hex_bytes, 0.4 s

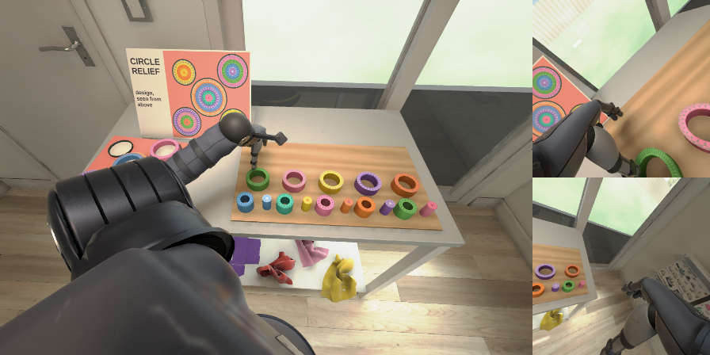R 405 262 143, 0 100 0, 76 0 66, 96, tips 15 -12 123, 21 106 124, 4 106 125, -13 107 122, -28 104 102. L -26 535 517, 2 100 5, -25 5 -97, 86, tips 15 4 125, 24 -97 125, 6 -98 126, -10 -40 66, -22 -40 59. Base. Head 49 52. Camera 610, 0 79 62, 100 0 0

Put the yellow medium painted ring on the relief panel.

800800800800800800000800800800800800800800800800800800800800800800CE77F67FE7C7809AEF192800800800800800800800800800800800800800800800800800800800800
